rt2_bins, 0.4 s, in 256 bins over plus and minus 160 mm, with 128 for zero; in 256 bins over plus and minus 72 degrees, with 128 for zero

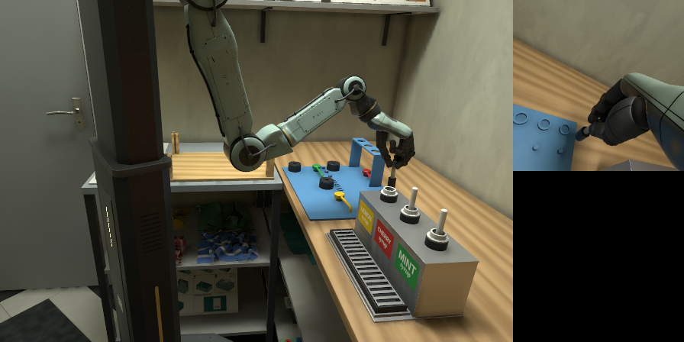R 597 -202 176, 11 -8 -99, 72 -68 13, 0, tips 20 47 148, 31 63 150, 8 68 150, -13 49 70. Base. Camera -309 -800 533, 53 77 -37, 83 -56 3

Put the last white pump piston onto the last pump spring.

0 70 96 167 123 122 127 255 128 128 128 128 128 128 128 128 128 128 128 127 128 128 128
